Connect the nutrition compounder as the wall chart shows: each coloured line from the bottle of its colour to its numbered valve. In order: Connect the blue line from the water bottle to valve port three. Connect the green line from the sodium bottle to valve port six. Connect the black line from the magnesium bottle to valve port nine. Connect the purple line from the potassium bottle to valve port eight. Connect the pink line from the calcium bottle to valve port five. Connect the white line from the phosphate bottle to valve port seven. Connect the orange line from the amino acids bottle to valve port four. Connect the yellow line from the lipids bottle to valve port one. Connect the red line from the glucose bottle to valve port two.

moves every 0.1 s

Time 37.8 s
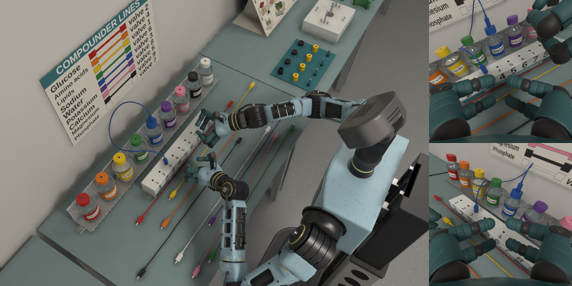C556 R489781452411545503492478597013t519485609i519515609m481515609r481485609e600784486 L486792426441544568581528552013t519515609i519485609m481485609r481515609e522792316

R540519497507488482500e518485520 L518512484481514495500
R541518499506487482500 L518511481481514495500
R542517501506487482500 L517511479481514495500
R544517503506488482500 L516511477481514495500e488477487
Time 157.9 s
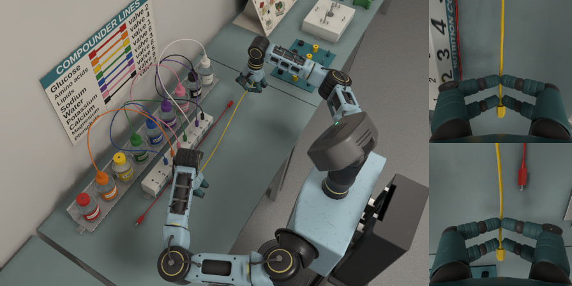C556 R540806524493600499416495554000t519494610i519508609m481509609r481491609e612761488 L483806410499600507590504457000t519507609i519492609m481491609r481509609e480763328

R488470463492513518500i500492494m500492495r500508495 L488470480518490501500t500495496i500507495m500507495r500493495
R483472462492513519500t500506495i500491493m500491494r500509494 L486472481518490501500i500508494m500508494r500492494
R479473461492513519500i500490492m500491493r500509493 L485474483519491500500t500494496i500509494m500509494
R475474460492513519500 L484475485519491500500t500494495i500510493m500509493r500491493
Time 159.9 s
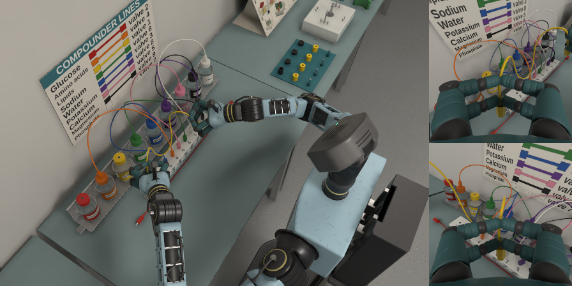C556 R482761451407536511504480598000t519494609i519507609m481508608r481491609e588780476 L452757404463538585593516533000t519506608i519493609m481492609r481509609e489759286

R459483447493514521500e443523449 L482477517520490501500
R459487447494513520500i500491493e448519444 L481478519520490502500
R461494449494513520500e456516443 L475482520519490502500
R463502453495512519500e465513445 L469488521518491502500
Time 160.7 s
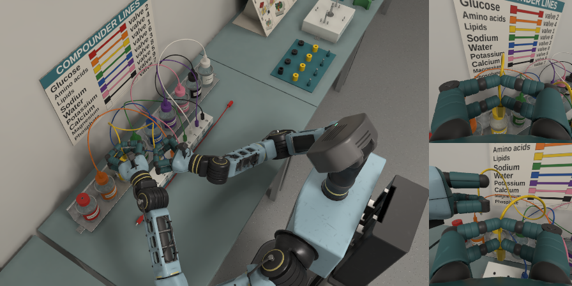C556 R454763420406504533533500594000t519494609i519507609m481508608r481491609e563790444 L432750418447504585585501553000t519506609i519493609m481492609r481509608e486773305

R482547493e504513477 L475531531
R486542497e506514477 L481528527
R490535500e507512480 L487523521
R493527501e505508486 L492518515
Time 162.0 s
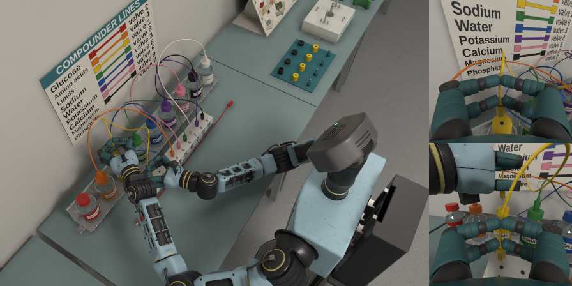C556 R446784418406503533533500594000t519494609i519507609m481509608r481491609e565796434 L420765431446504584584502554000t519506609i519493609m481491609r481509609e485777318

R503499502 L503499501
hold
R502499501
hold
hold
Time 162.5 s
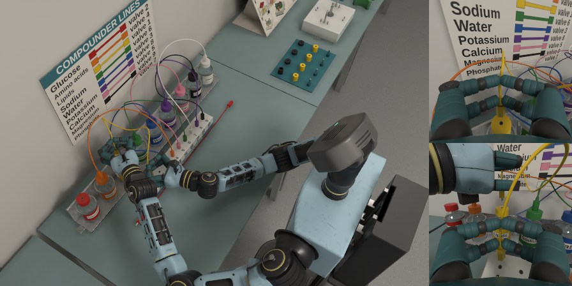C556 R446784419406503533533500594000t519494609i519507609m481509608r481491609e566796435 L421765431446504584584502554000t519506609i519493609m481491609r481509609e485777318

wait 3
R502503500500500501500 L502504501499500501500
R502508499499500503500e504505492 L502508502
R502511499e506507489 L502511502499501501500
R502510500e505506489 L502510501499501500500
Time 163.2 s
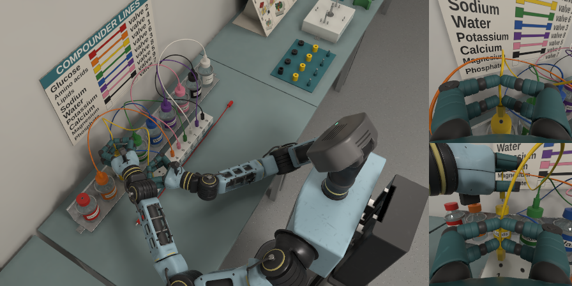C556 R446787418406502533533501594000t519494609i519507609m481509608r481491609e567798433 L421767432447504584585503553000t519506609i519493609m481491609r481509609e486778319

R502509500e503504493 L502509500
R502508500 L502508500
R502508500 L502508500
R501508501 L501508501
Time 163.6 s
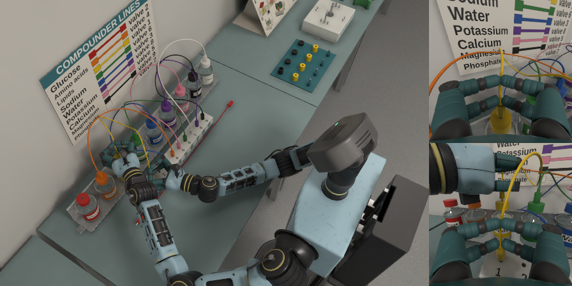C556 R447790418406501533533501594000t519494609i519507609m481509608r481491609e568799431 L421770432447505585585503553000t519506609i519493609m481491609r481509609e486778318

R501509501 L501509501i500505497m500505497r500495497
R500510501i500494497m500495497r500506497 L500511501t500496497i500506496m500506496r500494496
R499512501t500504497i500493496m500494496r500507496 L499513501i500507495m500507495r500493495
R498512502t500505497i500493495m500493496r500508495 L498513501t500495496i500508494m500508494
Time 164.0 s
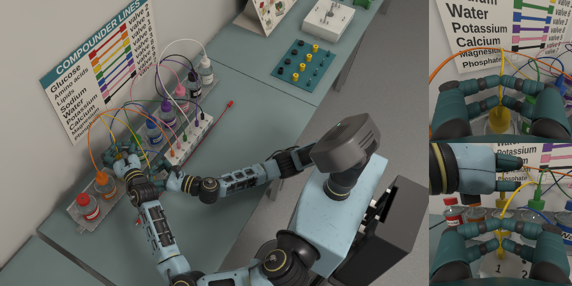C556 R447791418406501533533501594000t519494609i519507609m481509608r481491609e568799431 L422772432447504585585503553000t519506609i519493609m481491609r481509609e487779319

R498512502t500506496i500492494m500492495r500508494 L498513501i500509494m500509494r500491494
Ri500491493m500491494r500509493 Lt500494495i500509493m500509493r500491493
R499507502t500506495
hold
Rr500509493
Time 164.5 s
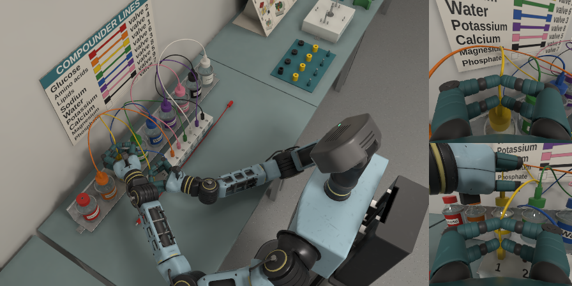C556 R447793418406501533533501594000t519494609i519507609m481508608r481491609e568799431 L421773432447505585585503553000t519506609i519493609m481491609r481508608e487779319

L498508502r500491494
R500503502 L499504501t500494496
R500500501 L499500501
R500498501500501500500 L499498500
R501497501 L500497500
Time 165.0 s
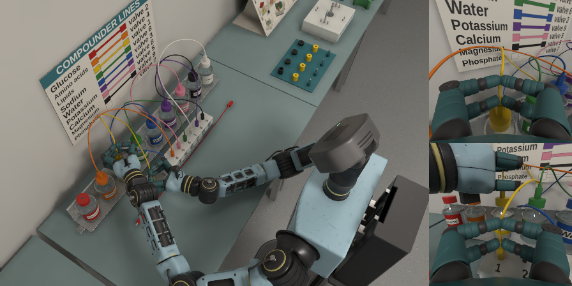C556 R447792418406502533533501594000t519494609i519507609m481508608r481491609e568799431 L421772432447505585585503553000t519506609i519493609m481491608r481508608e487779319

L501496500
hold
Lt500496497i500507495m500506496r500494496
Lm500507495r500493495
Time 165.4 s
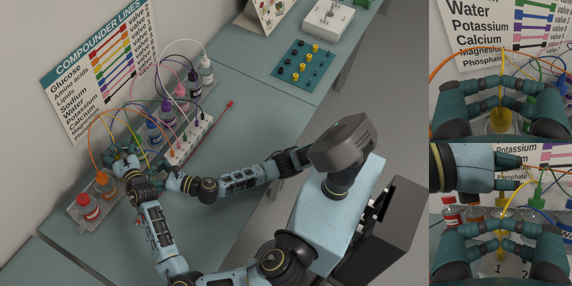C556 R446792419406502534534501594000t519494609i519507609m481508608r481492609e569800430 L421772432447506585585503553000t519506609i519493609m481491608r481508608e487779319

Lt500495496i500508493m500508494
R502498500 L502498500i500509493m500509494r500492494
Rt500502497i500495495m500495496r500506495 Lt500498497i500505495m500505496r500495496
R503498500t500496499i500502498m500502499r500499498 L503498499t500504499i500498498m500499499r500501499
R504498499t500492500i500507500m500506501r500494500 L504498498t500508500i500493500m500494500r500506500
R507498498t500491501i500508501m500507501r500494500 L505498495t500508501i500492501m500494501r500506501
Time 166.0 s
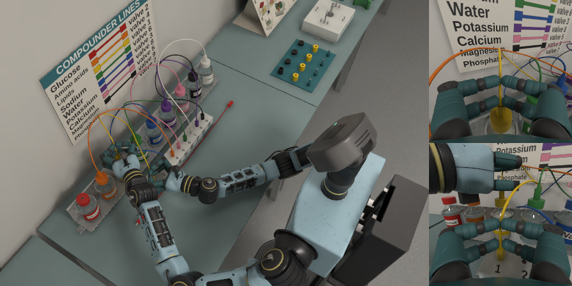C556 R447792419406501534534501594000t519492608i519508608m481509608r481490608e569800430 L421772432447505585585503553000t519508608i519492608m481491608r481509608e487780318

R512498497t500494501 L508498491m500494501r500506501
R516497495m500503501 L510497486m500497501r500503501
R522492494e512507506 L515494479m500499500r500501500
R526488495500500500500 L520492472
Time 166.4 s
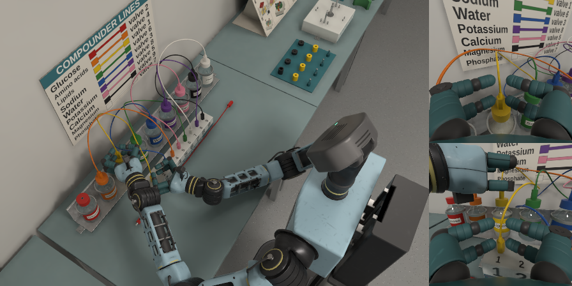C556 R452791417406501533533501594013t519485609i519515609m481515609r481485609e572802431 L424771427447505585585503553013t519515609i519485609m481485609r481515609e488781313

R527484498500499499500 L528490467499500500500
R525483502501498497500 L535491465497502500500e510496457
R519489504503495492500 L541498468492505500500e506484455
R514496504505492487500 L544507475487508500500e501472457
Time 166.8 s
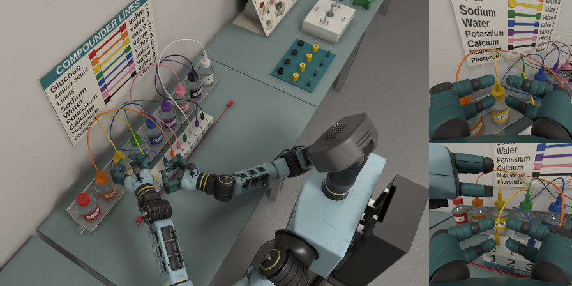C556 R460786417405505531531499595014t519485609i519515609m481515609r481485609e577804435 L435768415448508585586505551014t519515609i519485609m481485609r481515609e492780299

R510503505506489484500 L540514483483510500500
R509506507506488482500 L533518489481510500500
R510509510506487482500 L524519493481511499500
R511509512506487482500 L518520496480511499500
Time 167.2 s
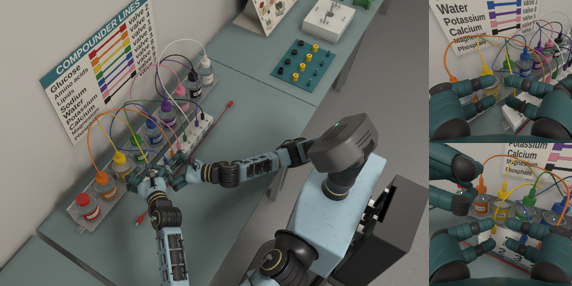C556 R463787418404520521518488598014t519485609i519515609m481515609r481485609e578801444 L446773410456523587590514541014t519515609i519485609m481485609r481515609e490769289

R513510514506487481500e501482536 L514520498480511499500
R515511516506487481500e502480537 L511519499480511499500
R518512518507487481500 L509519499481511499500
R521512520507487481500 L508519499481511500500
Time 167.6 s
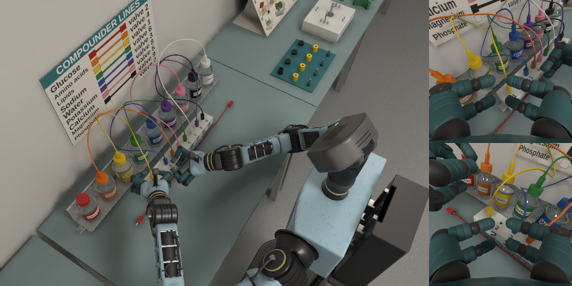C556 R468792423410542507497477597014t519485609i519515609m481515609r481485609e579795457 L450782409469546583595521524014t519515609i519485609m481485609r481515609e488763290

R524511522506487481500 L508518498481511500500
R526511524506487481500 L507517497481510500500
R528510527506488481500 L506517495481510499500
R530511529506488481500 L505517494481510499500
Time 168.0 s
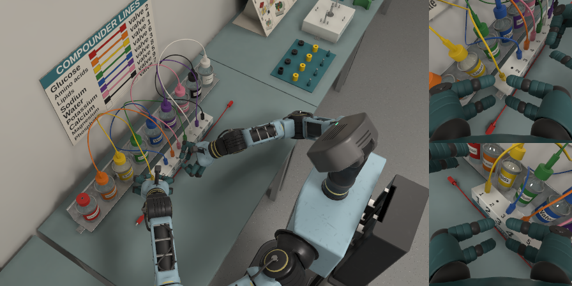C556 R475797430419559499479473594014t519485609i519515609m481515609r481485609e583789467 L452788408478562575597524509014t519515609i519485609m481485609r481515609e485761294

R531510532506488481500 L503516493481510499500
R533509534506487480500e515476525 L501515494481510500500
R534508537507487480500e515476524 L499514493481510500500
R535507540507488480500e516477521 L498514493480510500500
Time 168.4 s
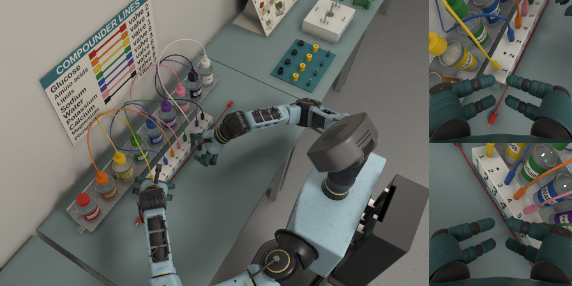C556 R488801442437577493456473586014t519485609i519515609m481515609r481485609e589781476 L453795405488579560597523489014t519515609i519485609m481485609r481515609e483760300

R537507543506488481500e517479518 L496512492481510500500
R538506545506488481500 L495511491481510500500
R539505548506488481500 L495511490481510500500
R539503550507488481500 L495510489481510500500
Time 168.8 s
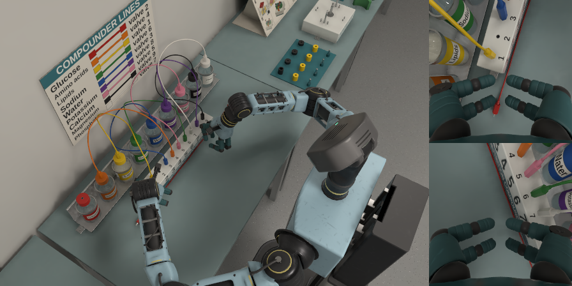C556 R501804458457590491439478576014t519485609i519515609m481515609r481485609e596774482 L451800402495591541594518472014t519515609i519485609m481485609r481515609e480759308

R538503552507488480500 L495509488481510500500
R537503555507488481500 L495508487481510500500
R532503558506489481500 L494508488482510500500
R526503560506489482500 L493508488483509500500
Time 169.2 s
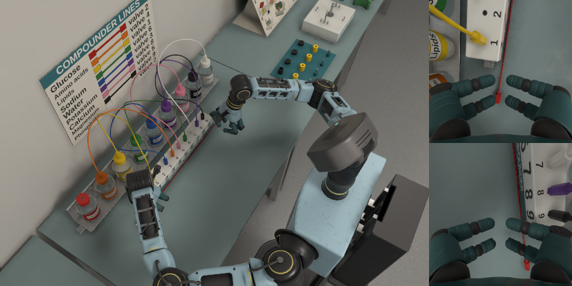C556 R514805476479598494424487564014t519485609i519515609m481515609r481485609e600768485 L449803397499598520590510457014t519515609i519485609m481485609r481515609e478757315

R516504560506490484500 L493509489484508500500
R508506558506492486500 L493509490486507500500
R499507551505494489500 L494510493489505500500
R494508542504496492500 L495511496493504501500
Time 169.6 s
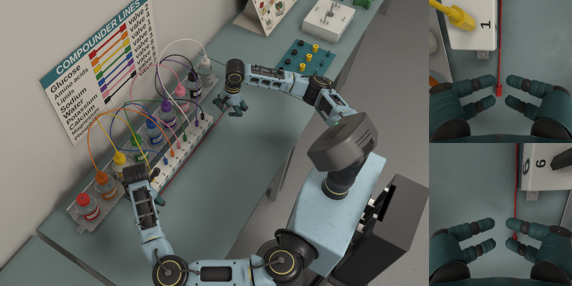C556 R518807497496600498416498554014t519485609i519515609m481515609r481485609e595765486 L447807394500600503586501448014t519515609i519485609m481485609r481515609e478756322

R492510530 L497512499496502501500
R493512520 L498513501e501501507
R496509510 L500510501
R499505504 L500505500
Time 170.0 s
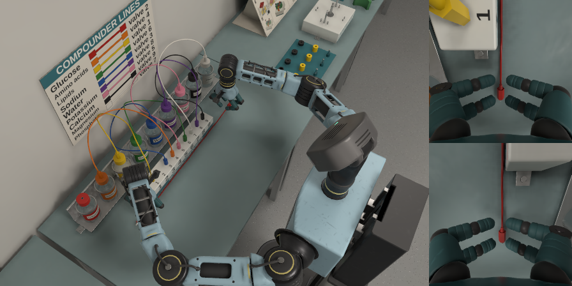C556 R515811505500600499415501553014t519485609i519515609m481515609r481485609e589764484 L445811394500600500585500447014t519515609i519485609m481485609r481515609e478756324

hold
R501500500501500500500
hold
hold
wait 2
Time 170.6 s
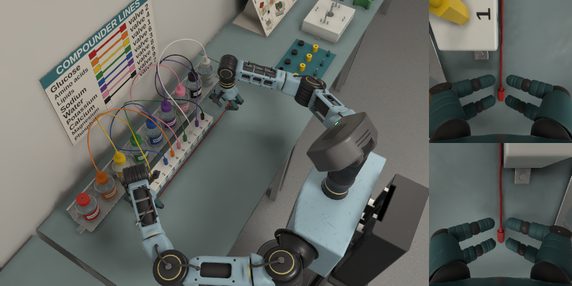C556 R515811506500600500415500553014t519485609i519515609m481515609r481485609e589765484 L445811394500600500585500447014t519515609i519485609m481485609r481515609e478756325

R500500498
R500500497 L500499498
hold
hold
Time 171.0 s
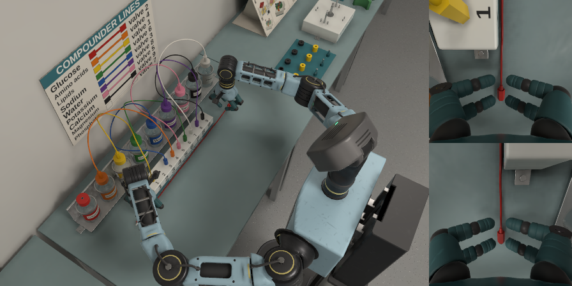C556 R515811505500600500415500553014t519485609i519515609m481515609r481485609e589765484 L445811394500600500585500447014t519515609i519485609m481485609r481515609e478756324

hold
hold
R500509499 L501510498
R500519499 L502519498
R500523499 L502524498
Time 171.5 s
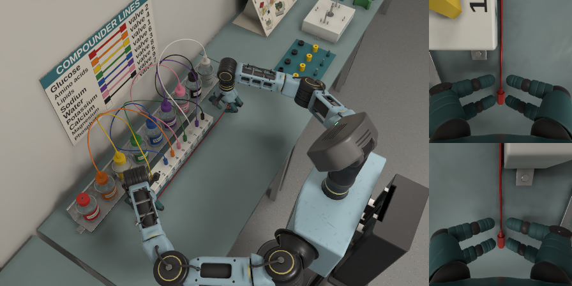C556 R515814505500600500415500553014t519485609i519515609m481515609r481485609e589766484 L445814394500600500585500447014t519515609i519485609m481485609r481515609e478757324

R500521499 L501522499
R501516499 L501516499
R501511499 L501512498
R501506499
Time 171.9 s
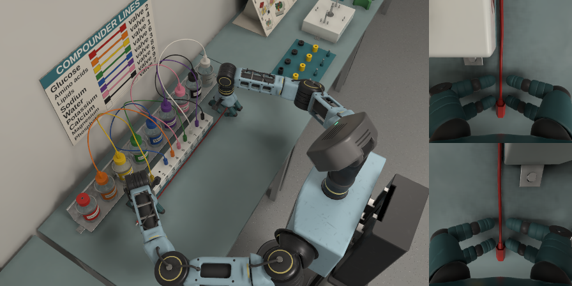C556 R515821505500600500415500553014t519485609i519515609m481515609r481485609e588768483 L445821394500600500585500447013t519515609i519485609m481485609r481515609e479760325

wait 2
Lt500500501
Lm500500501r500500501
Rt500505500i500495500m500495500r500505500 Lt500496501i500504501m500504501r500496501
hold
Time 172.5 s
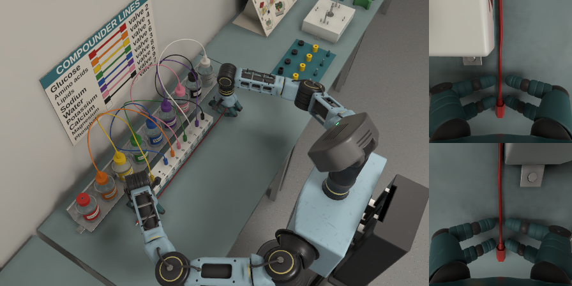C556 R515821505500600500415500553009t519487609i519513608m481513609r481487609e588768483 L446821393500600500585500447009t519513609i519487609m481487609r481513609e479760325

Lt500495500i500505500m500505500r500495500
Rt500504501i500496501m500496501r500504501 Lt500495500i500505500m500505500r500495500
R501501500t500504501i500496501m500496501r500504501 Lt500495500i500505500m500505500r500495500
Rt500504501i500496501m500501501r500499501 Lt500496501i500504501m500499501r500501501
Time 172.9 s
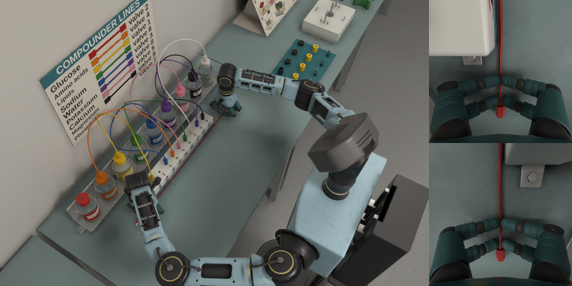C556 R515821505500600500415500553000t519492609i519508609m481509609r481490609e588768483 L445821393499600500585500447000t519507609i519492609m481490609r481509609e479760325

Rt500505500i500495500 Lt500495500i500505500m500499500
Rt500505500i500495500 Lt500495500i500505500
Rt500501499i500499499m500499499r500501499 Lt500499498i500503498m500504498r500497498
Rt500502498i500496497m500495498r500505498 Lt500497497i500505496m500506497r500494497
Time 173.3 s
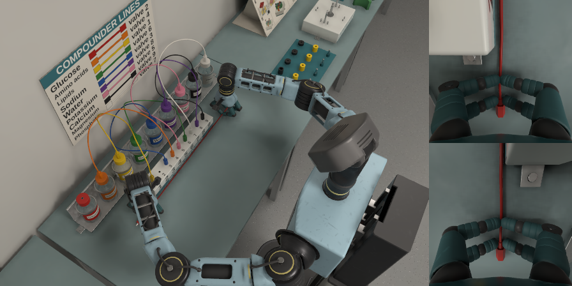C556 R515821505500600500415500553000t519494610i519508610m481510609r481489609e588768483 L445821393500600500585500447000t519506610i519492610m481490609r481510609e479760325

Rt500503497i500494496m500494497r500506497 L500503500m500506497
R501499500i500495497 L501500500
R500496499 L501496500
R500491499 L501492500
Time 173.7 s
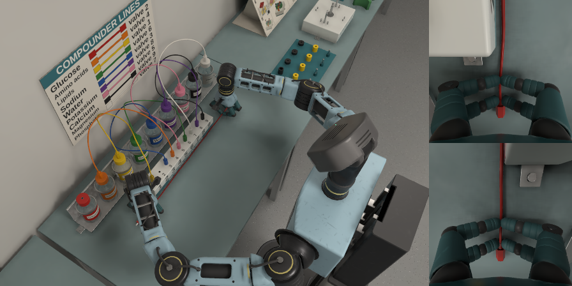C556 R515821505500600500415500553000t519494609i519508609m481509609r481491609e588768483 L445821394500600500585500447000t519506609i519492609m481491609r481509609e479760325

R500486498t500503498i500496498m500497498r500503498 L501487500r500495497
R501482497 L502483500
R501482497 L502482500
R500487498 L502487500
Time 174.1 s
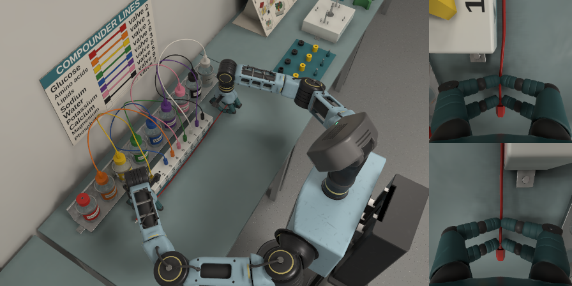C556 R515815505500600500415500553000t519494609i519508609m481509609r481491609e589766483 L446815394500600500585500447000t519506609i519492609m481491609r481509609e479758324

R500493499e497494501 L501493500
hold
hold
hold
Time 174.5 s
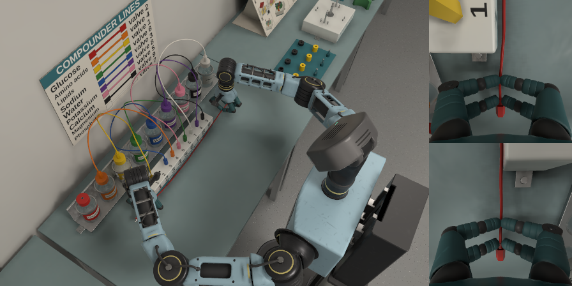C556 R514814505500600500415500553000t519494609i519508609m481509609r481491609e588765484 L446814394500600500585500447000t519506609i519492609m481491609r481509609e479758324

R505494495 L505494496i500506496m500506496r500494496
R509487492500500501500i500495497m500496498r500504498 L509487492501499500500t500494496i500509494m500509494r500491494
R511479486499503505500m500495497r500505497 L512478488505497501500t500494495i500510493m500510493r500490493
R510472482498507509500t500504497i500494496 L512472485509493502500
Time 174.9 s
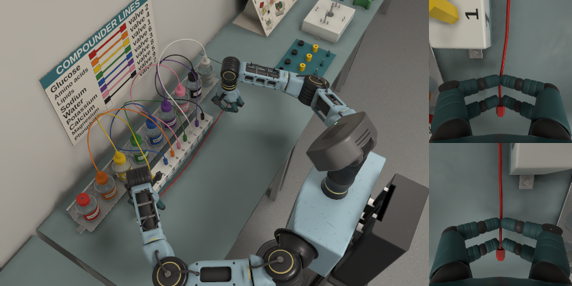C556 R517809502497600500416497555000t519494609i519508609m481509609r481491609e592765485 L448809392499600503586503449000t519506609i519493609m481491609r481508609e478757320

R506470478496510513500i500493495m500494496r500506496 L508470482514490503500e502492459
R501470475495512516500t500505496i500492494m500493495r500507495 L504470481516488503500
R496472474495513517500t500506496i500491494m500492495r500508495 L500472481518487503500
R492473474495513518500t500506495i500491493m500492494r500509494 L497473483518486503500
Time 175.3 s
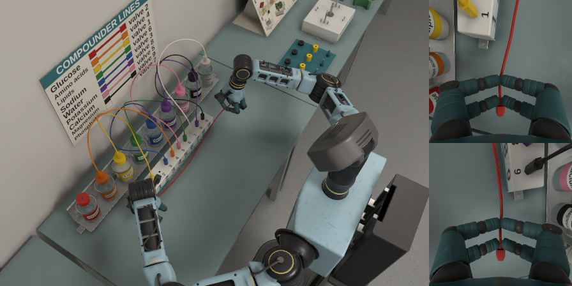C556 R516799493478597497427485566000t519494609i519507609m481508609r481491609e602764487 L449799386492597522592515463000t519506609i519493609m481491609r481508609e480754305

R488475475495513518500t500507495i500490493m500491493r500509493 L494474484518486503500
R486476475495514519500 L492475485518486503500
R483476475495514519500 L490475487518487504500
R482476475495514519500 L489476489518487504500
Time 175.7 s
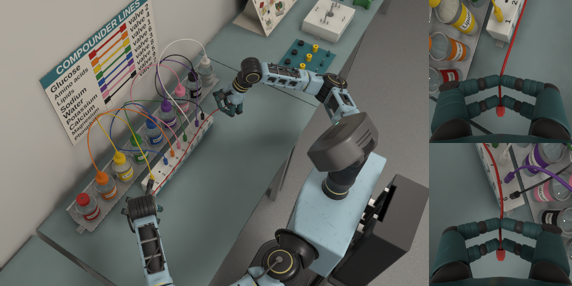C556 R511791486459591498441475577000t519494609i519507609m481508609r481492609e607764487 L447791382484591538595524481000t519506609i519493609m481491609r481508609e485753291

R480476474495513518500 L488475491518487504500
R479476474495513519500 L487475492518487504500
R477476474495513519500 L487474493518487504500
R477476474495513519500 L486474494518486504500
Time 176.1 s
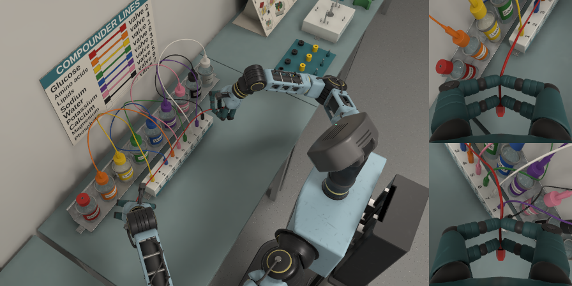C556 R502782476438578502463469588000t519494609i519507609m481508609r481492609e607766486 L441781379471579555595531505000t519506609i519493609m481491609r481508609e490751282

R476476474496513519500 L486474494518486504500
R476476473496513519500 L486473496519487504500
R475476473496513519500e480511494 L486473497519487505500
R475476472496513519500e476512492 L486473498518486505500
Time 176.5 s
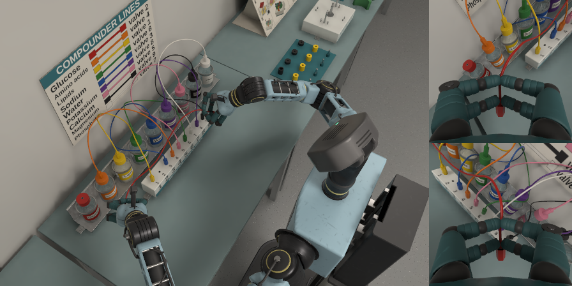C556 R493773467423563510485467593000t519494609i519507609m481508609r481492609e602770485 L435772378457563564590532528000t519506609i519493609m481491609r481508609e494749276

R475476472496514519500e472514490 L486473498518486505500
R475476471496514519500 L486473499518486505500
R476477471496514519500 L486474499519487504500
R476478470496513519500 L486474500518487505500
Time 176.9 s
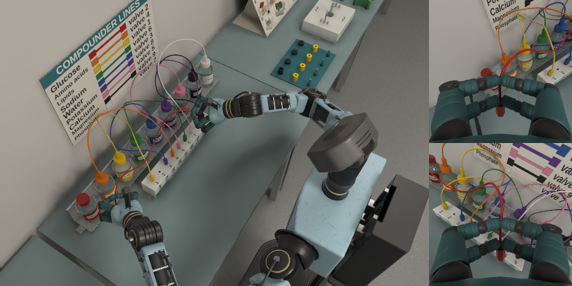C556 R483765457413546521508472596000t519494609i519507609m481508609r481492609e591775480 L430762378443546568582528549000t519506609i519493609m481491609r481508609e496748274

R476479470496513519500 L487474501518487505500
R477480470496513519500 L488475502518486505500
R477482469496514519500 L488477503519486505500
R477485468496514519500e463512467 L487478503519487505500
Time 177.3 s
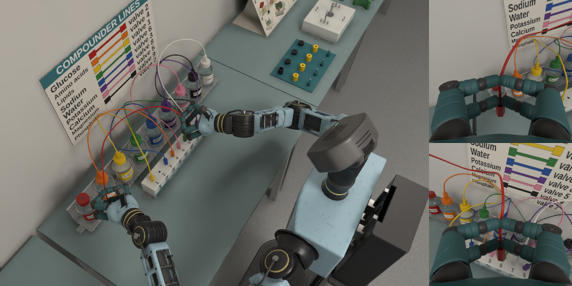C556 R475758447410527533529481594000t519494609i519507609m481508608r481492609e578781471 L424753379430528566571520567000t519506609i519493609m481491609r481508609e496749274

R478487467496514519500e465509465 L486480504519487505500e492508510
R478490466497514519500e467508462 L485482506518486504500
R478496465496514519500e468507458 L484485508518486505500
R477504465497513518500e472507457 L481491510517487505500
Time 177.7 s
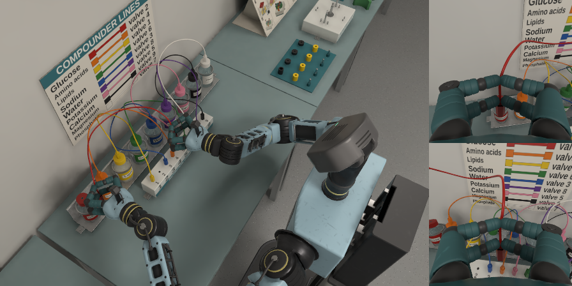C556 R467754437412512546545493589000t519494609i519507609m481508608r481492609e565784457 L419748380420513559560509579000t519506609i519493609m481491609r481508609e493752278

R476520467498509513500e480507462 L474504513513491504500e486530529
R475537471 L468518516507494502500e488538534
R478549481500501503500e500517471 L464528518e492544537
R481552491e508522473 L464533518501499500500e496544539
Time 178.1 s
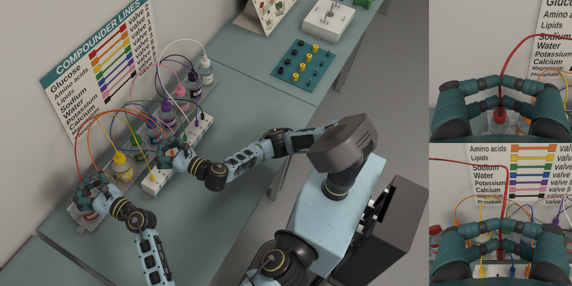C556 R458764427415502553553500585000t519494609i519507609m481508608r481492609e560787445 L408751385415504553553501585000t519506609i519493609m481491609r481508609e488764289

R486549499e511522476 L469533517
R489543503e511518480 L475529514
R492535505e510515484 L482523511
R495528505 L488518509
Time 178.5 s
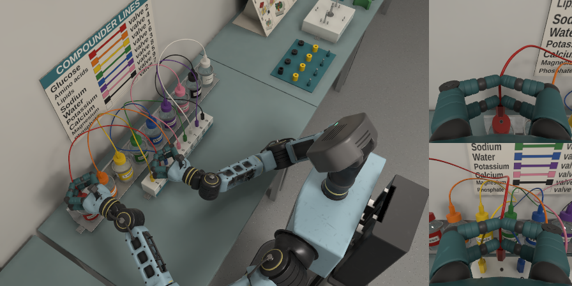C556 R453781427415502553553500585000t519494609i519507609m481508608r481492609e564794437 L397763391416504553553500584000t519506609i519493609m481491609r481508609e488773299

R498517503 L494511506
Rt500504497i500493495m500494496r500506496
Rt500503498i500495497m500496498r500504497
hold
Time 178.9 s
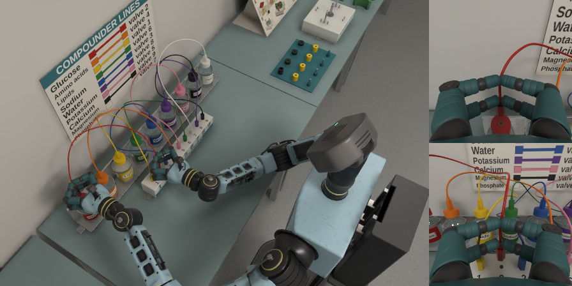C556 R452784427415502552552500585000t519494609i519507609m481508609r481491609e565795436 L396765392415504553553501585000t519506609i519493609m481491609r481508609e487775302

hold
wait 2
R502499502
L502498501
hold
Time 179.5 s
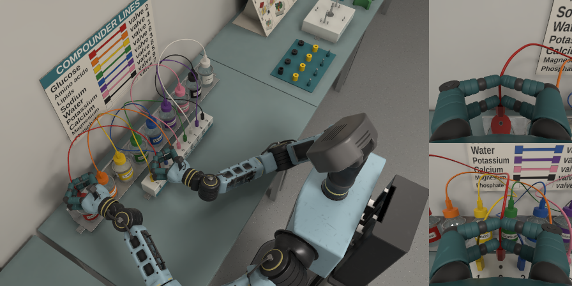C556 R452784427415502552552500585000t519494609i519507609m481508609r481491609e565795436 L396765392415504553553501585000t519506609i519493609m481491609r481508609e487775302

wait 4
L502499500
hold
hold
R502504501500500501500 L502504500499499500500
R502509501499501502500e503504493 L502509501499499499500
R501512501e505506490 L502511501
